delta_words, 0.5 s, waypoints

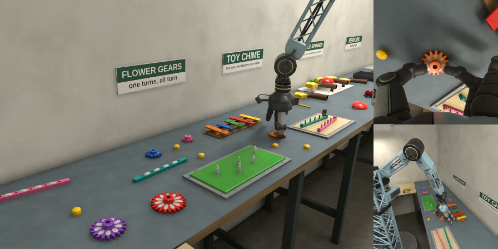R 374 460 1201, 1 100 4, 14 -4 99, 36, tips 0 -31 158, 30 125 157, 0 28 160, -30 125 157. Base. Camera 478, 0 33 94, 100 0 0

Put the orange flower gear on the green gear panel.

R down 4 tipaway 0 open 1t500500500i500500500m500500500r500500500 B500500501
